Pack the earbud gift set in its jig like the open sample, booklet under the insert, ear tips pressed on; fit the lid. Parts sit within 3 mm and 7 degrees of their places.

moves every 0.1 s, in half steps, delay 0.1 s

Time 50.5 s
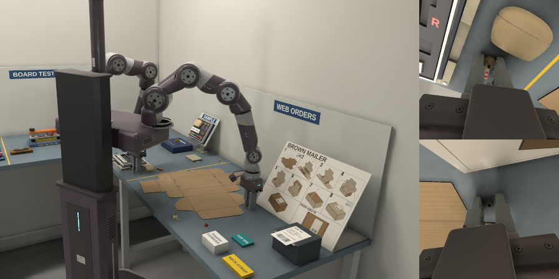C517 R550684615500600500552499415020e521563617 L416684701500600500574500433017e427558709

R497498500 L498496499
L498488499
L497478500500502500500
L496472505500514500500
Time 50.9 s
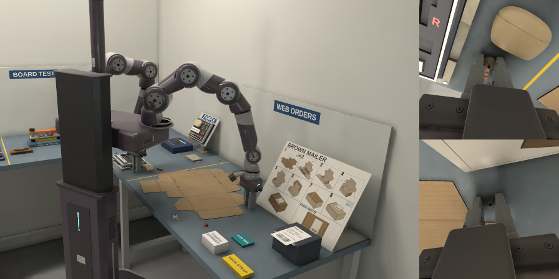C517 R549684615500600500552499415020e521563617 L416683701500600500574500433017e427557709

L498468516500528500500
L497464546500536500500
L499460576500534500500
L496470592500520500500
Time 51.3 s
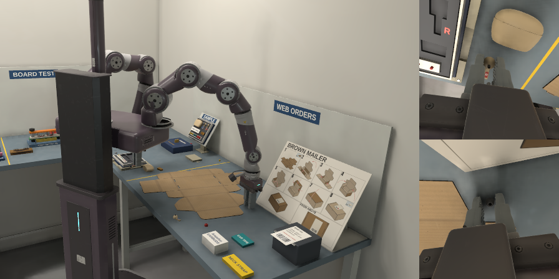C517 R549684615500600500552500415020e521563617 L416677706500600500561500421017e423550712

L498486593
L498500570
L499506543
L499506520
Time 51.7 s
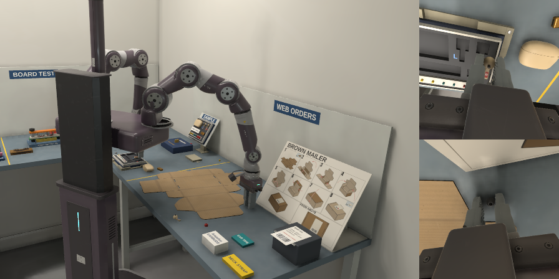C517 R549684615500600500552499415020e521563617 L416673724500600500554500416017e413545721

hold
hold
hold
hold
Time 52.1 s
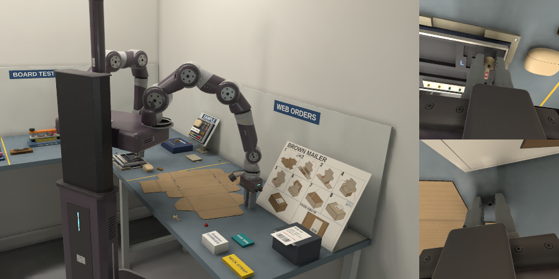C517 R549684615500600500552499415020e521563617 L416674726500600500554500416017e413546723

hold
L497500500
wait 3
L498508499507502488500
L500516497515502478500
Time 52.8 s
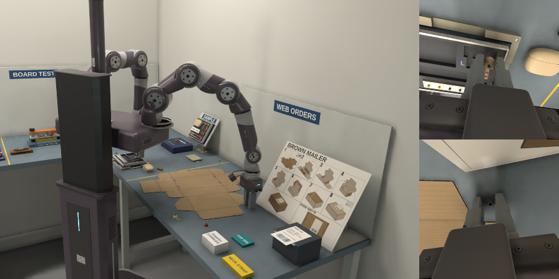C517 R549684615500600500552499415020e521563617 L416674727501600501554500416017e413547723

L500516497511500483500
L497512498
L497508498
L497504498499500502500
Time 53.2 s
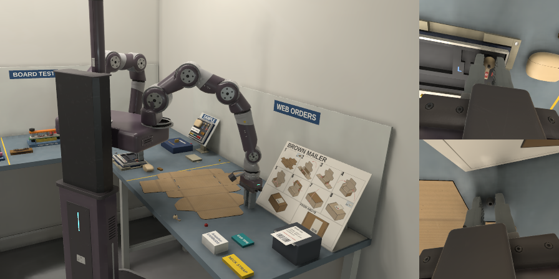C517 R549684615500600500552499415020e521563617 L416678726510599507553500415017e411550724

L496506499491500511500
L497506500487500520500
L500504500490500515500
L501500498
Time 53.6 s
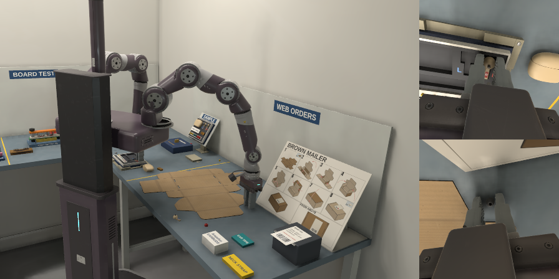C517 R549684615500600500552499415020e521563617 L416679726501600501553500415017e413551724

hold
hold
R497498500500500500487 L497500500500500500510
L497500500500500500504
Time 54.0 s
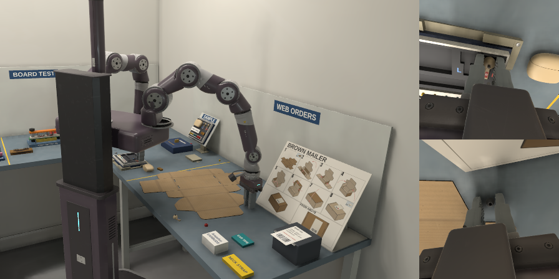C517 R549684615500600500552499415020e521563617 L416679726500600500553500415017e414552723

hold
L498500499
L498498499
R498498499500500500497 L498488499
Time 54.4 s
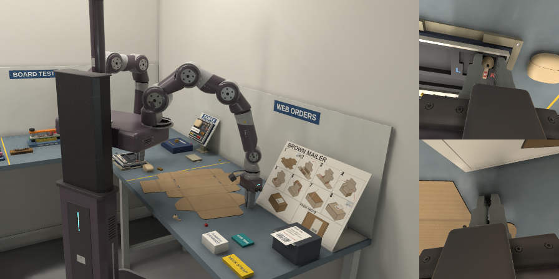C517 R549684615500600500552499415008e521563617 L416679726500600500553500415021e414552723

R498496499 L496476499500498500500
R498486499 L493470499500490500500
R496476499 L483466499500478500500
R487472507 L457456499500458500500
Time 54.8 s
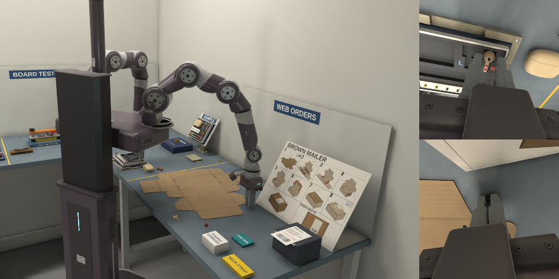C517 R549682615500600500552500415007e521562617 L416674726500600500558500418021e413548723

R475472518 L429448502498440499509
R450470540 L406452502498432499500
R427468560 L391462502500432500500
R410470574 L385474503500448500500
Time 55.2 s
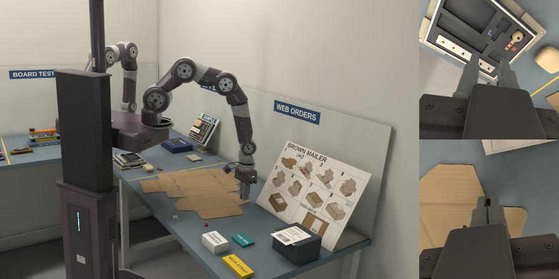C517 R542677621500600499552499415007e518555620 L400664727501600500587499451030e400538724

R401474580 L383486502499468502500
R397480584502500501500 L388498503
R397482584 L401508503500496503500
R394484585 L428514501
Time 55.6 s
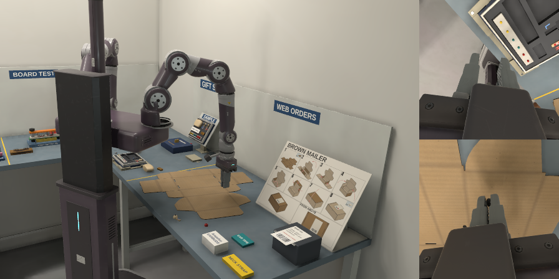C517 R521671638501600499552499415007e510546634 L376662728501600499595499470030e378534729

R394488585 L456514501
R396492583 L480508499
R398492583
R399490586502498501500
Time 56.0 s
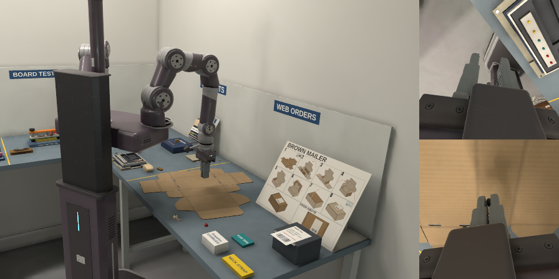C517 R499669656501600498552498415007e499542653 L368664728500600500595500470030e367537731

R397490587503498502500
R397492587
R396492589
R397492591e401498541
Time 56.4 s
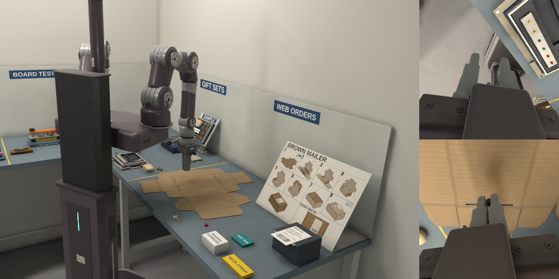C517 R477668674501600499553499415007e477541668 L368664728500600500595500470030e368537731

R398494590
R399494591
R398494590
R396496589
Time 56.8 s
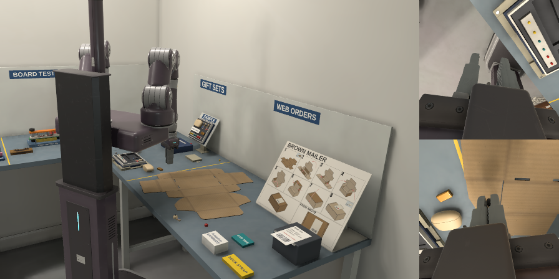C517 R455668692500600499553499415007e457541682 L368665729500600500595500470030e368537731

R396500586
R396504586502500501500
R397506584
R404508579
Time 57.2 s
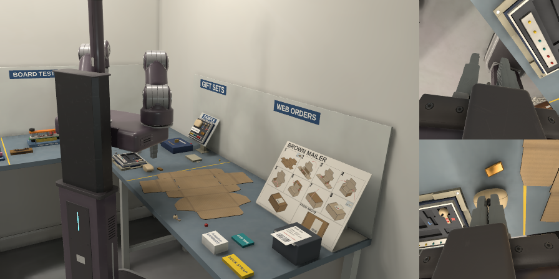C517 R433668711501600499553499415007e440545686 L368664728500600500595500470030e368537731

R413508571
R436508551
R461506530
R480502515
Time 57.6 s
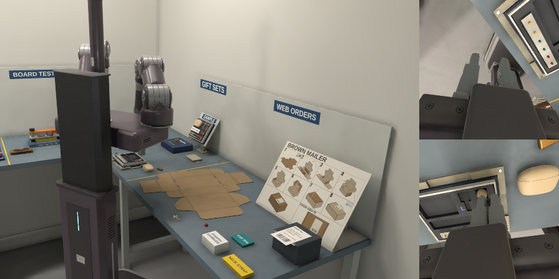C517 R417670724500600499553499415007e430553690 L368665729500600500595500470030e368537731

hold
hold
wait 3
R502500497 L502498497
R504500495
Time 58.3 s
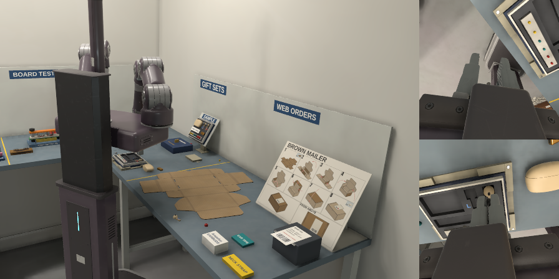C517 R416671726499600500553500415007e429555690 L368665728500600500595500470030e368537731

L502498497
hold
R501498498501500498500
R501500498
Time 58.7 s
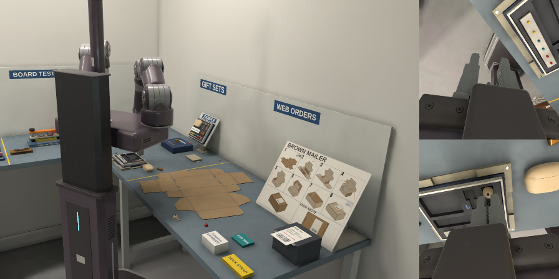C517 R416671725499600500553500415007e429555690 L368665728500600500595500470030e368537731

R500512500
R500524500
R500522500
R501514498
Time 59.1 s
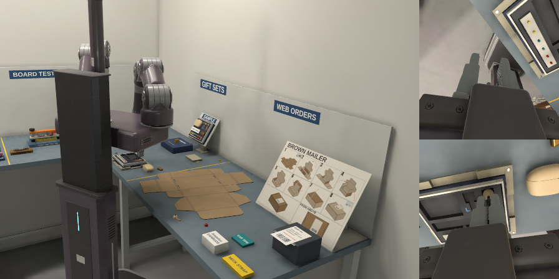C517 R416674726500600500553500415007e428557691 L368665728500600500595500470030e368537731

R502516497
R503526492
R503522492
R503518492
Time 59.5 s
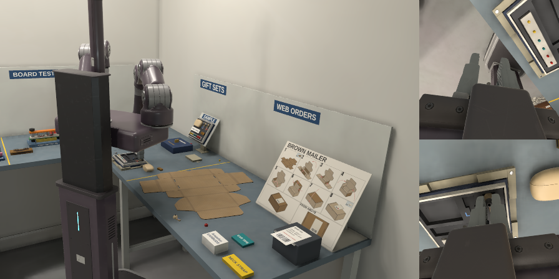C517 R416676726500600501553501415010e428560691 L368664728500600500595500470030e368537731

R503508492
R502500494
R504498495
R502498497498500499510
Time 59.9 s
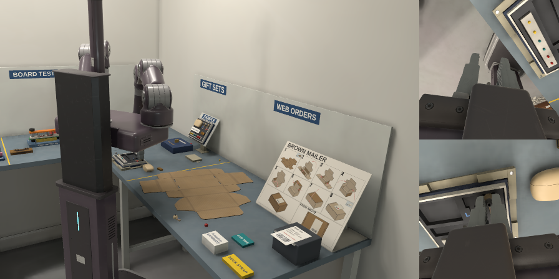C517 R416676726500600501553501415011e428560691 L368665728500600500595500470030e368537731

R501498496500500500506
hold
hold
hold
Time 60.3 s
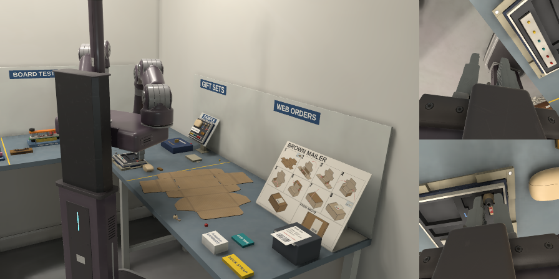C517 R416676726500600500553500415017e428560691 L368664728500600500595500470030e368537731

hold
R501486498
R502476497
R512474492
R528478484 L502498497500500500518
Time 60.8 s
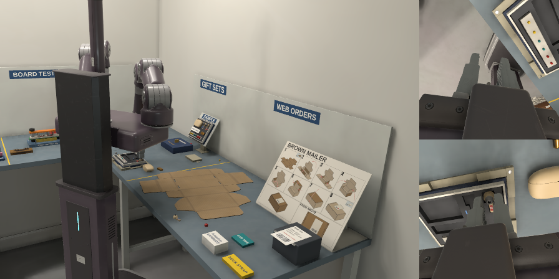C517 R416674726500600500553500415017e429557691 L368665728500600500595500470030e368537731

R561478472 L514494501500502500500
R589478459500500500515 L532490505500508500500
R608482448 L562486509500514500500
R617488443 L591484511501520498500
